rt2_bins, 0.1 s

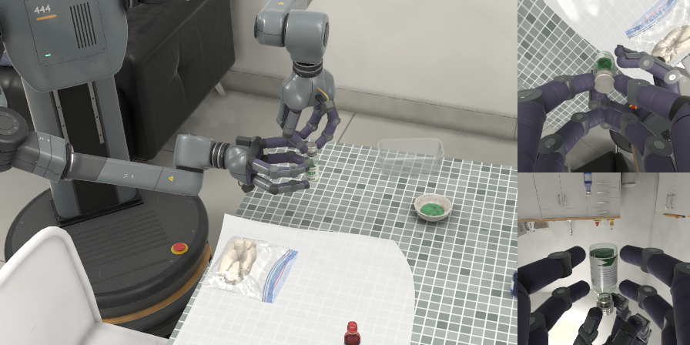R 597 383 200, 65 76 0, -76 65 0, 37, tips 22 -29 176, 22 27 175, -22 27 175, -22 -27 175. L 584 392 266, -8 -1 -100, 7 -100 0, 17, tips 22 18 174, 22 -18 175, -22 -5 175, -22 7 175. Camera 1962 -198 1325, -75 26 -61, 37 93 -6

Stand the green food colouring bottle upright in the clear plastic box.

0 129 129 127 128 128 128 183 128 128 128 128 128 128 128 128 128 128 128 128 128 128 128 128 128 128 252 128 128 128 129 128 128 128 128 128 128 128 128
